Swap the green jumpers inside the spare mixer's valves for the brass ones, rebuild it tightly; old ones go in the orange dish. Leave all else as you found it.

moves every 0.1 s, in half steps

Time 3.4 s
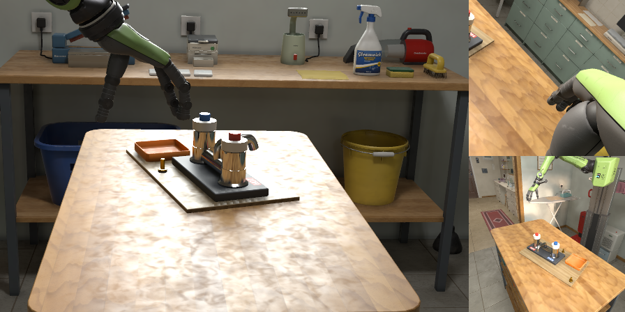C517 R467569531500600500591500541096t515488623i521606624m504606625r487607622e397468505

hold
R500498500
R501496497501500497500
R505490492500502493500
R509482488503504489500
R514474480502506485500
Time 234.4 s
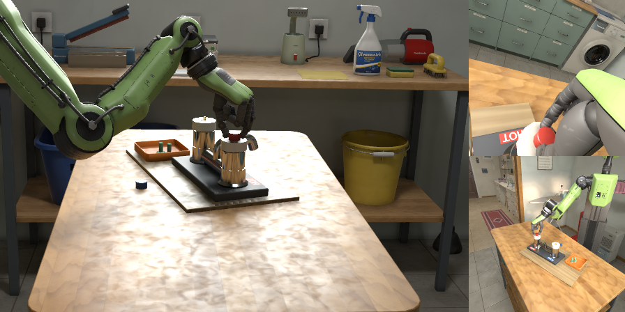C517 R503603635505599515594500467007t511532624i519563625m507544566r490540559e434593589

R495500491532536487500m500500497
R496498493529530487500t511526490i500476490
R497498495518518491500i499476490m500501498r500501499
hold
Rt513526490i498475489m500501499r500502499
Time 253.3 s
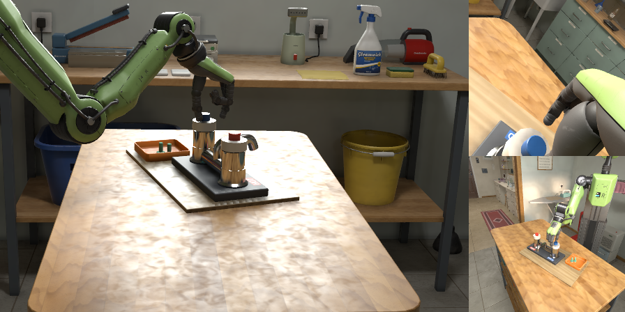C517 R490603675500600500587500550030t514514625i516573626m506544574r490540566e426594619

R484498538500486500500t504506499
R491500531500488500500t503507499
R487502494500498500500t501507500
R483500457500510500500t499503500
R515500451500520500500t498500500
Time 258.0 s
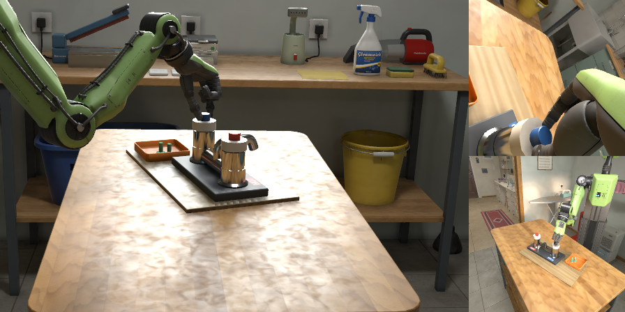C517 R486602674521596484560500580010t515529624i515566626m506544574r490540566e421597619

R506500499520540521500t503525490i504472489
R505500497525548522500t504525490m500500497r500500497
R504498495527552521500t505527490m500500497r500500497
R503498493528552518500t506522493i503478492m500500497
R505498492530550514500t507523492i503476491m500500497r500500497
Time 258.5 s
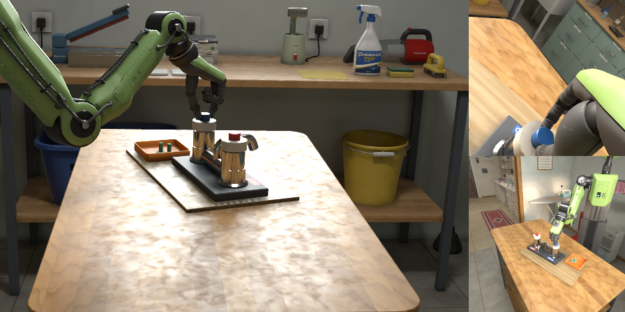C517 R486602674500600500587500549008t511530624i516563625m507544569r490540561e424596618

R502500492531550512500t509526491i504475490m500500497r500500497
R501500490532548511500t509527490m500500497
R499500491533544508500t510526490m500500497r500501498
R500500496531538505500i496474488m500500497r500501498
R500500500520522502500
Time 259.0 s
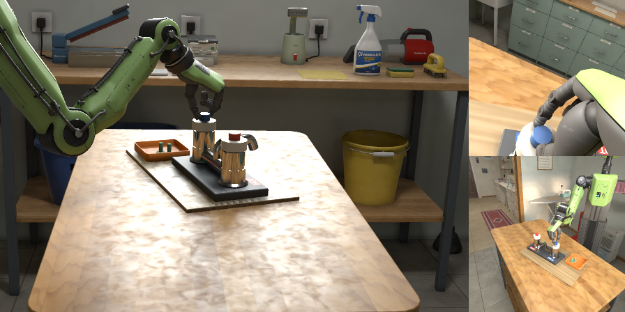C517 R486602673497595530599500511006t510532623i525562626m507544565r490541557e421599612

Rt513525491m500501498r500501499
Rt516526490i502475489
Rt518527490i503476490r500501499
R499500491t508521493i503483494
R499500491496498500500t495506499i501494499
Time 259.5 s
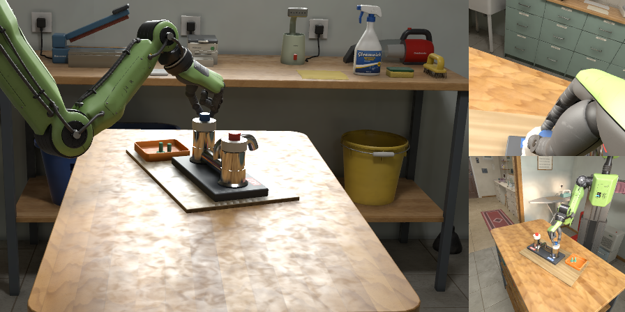C517 R487602675498594534600499508000t526542621i516560625m507545563r490542556e421600612

R498502489491494501500t488487504i500503501r500499501
R496502490486488499500t488483504i500504500
R496506493481482500500t488483503i500505500
R497510499472468496500t490486502i500505500
R500508504463452492500t490487501i500506500m500499505r500499504
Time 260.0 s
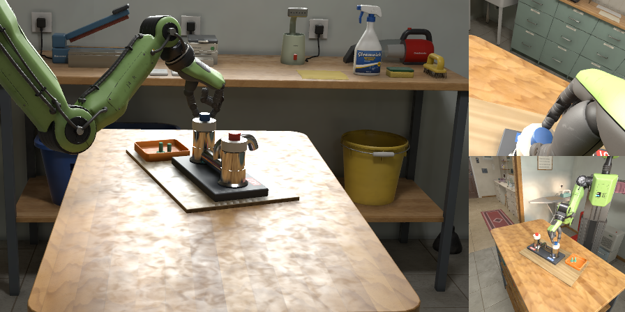C517 R486602673496598521598500521013t516527624i516567625m507545563r490541557e423598614

R501502509461442486500t496494500i499506500m500499506r500499505
R496498509461438482500t500506500i499496500m500499511r500499508
R493498507462434476500t503507500i500496500r500500506
R493498507467436473500i500495500
R496500505481460484500t501504500i500494500
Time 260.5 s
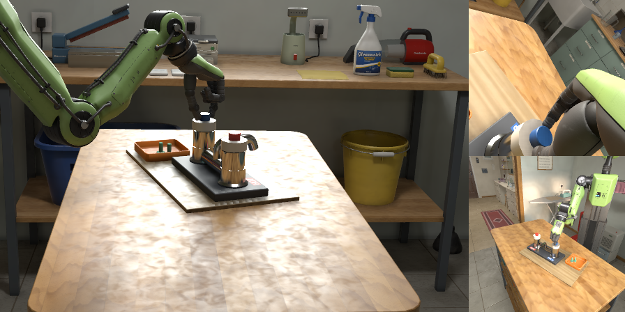C517 R486602674512599489572500570012t515528624i515567625m507543574r490540566e423596619

R498500501494488494500t500499500
R500500500500502500500t501500500i500498500
R501502497501504502500t501509498i502491497m500500498r500500499
R501500497502508503500t502518495i503483494m500500497r500500497
R502500499507514507500t502523492i504478491m500500497
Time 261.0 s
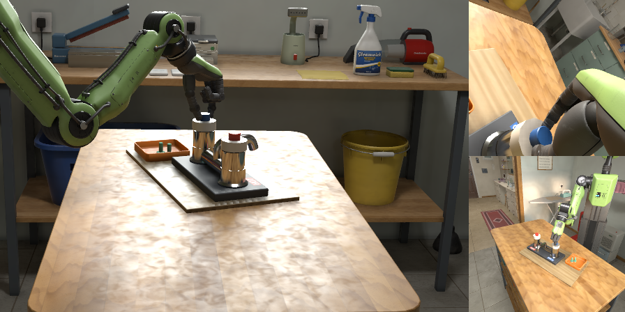C517 R486603674513598487569500572009t515529624i516564625m507543573r490540565e422596619

R502498499517532513500i503479492m500500497r500500497
R502498496526550519500t502522493i503478492m500500497r500500497
R503498493533558520500m500500497
R504498491535560519500t506522493m500500497r500500497
R503500489537556515500
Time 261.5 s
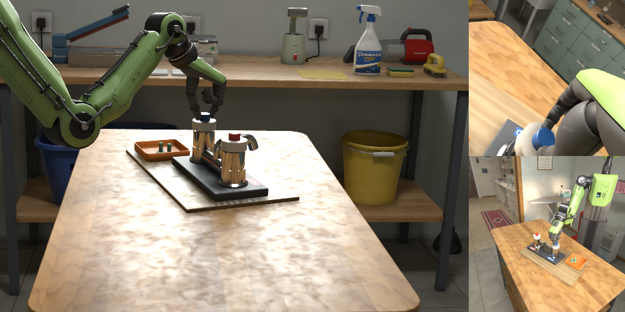C517 R486603674497600508592500538008t509530623i515563625m507544568r490540560e423597617

R500500488537550510500t511522492m500500497r500501497
R499498494525532506500
R499498498t512521493m500500497r500501498
hold
Rt513520494m500501498r500501499
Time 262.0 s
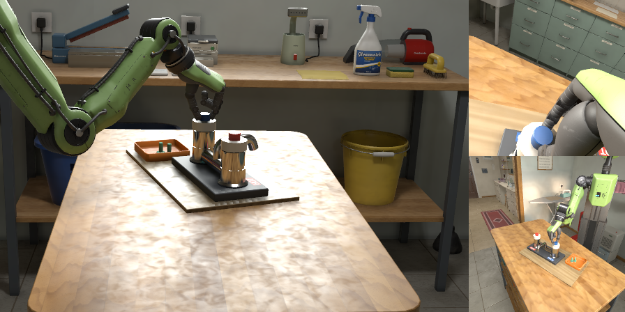C517 R486603673496596526599500515007t509532623i515563625m507544564r490542557e422599613

Rt510515496i503484495
R501498502495494499500t503505499i501494499m500500501
R499498503492490498500t499500500i500501500r500499501
R500498504489486497500t499498500i499502500
R499498503488484496500t500497500i499503500
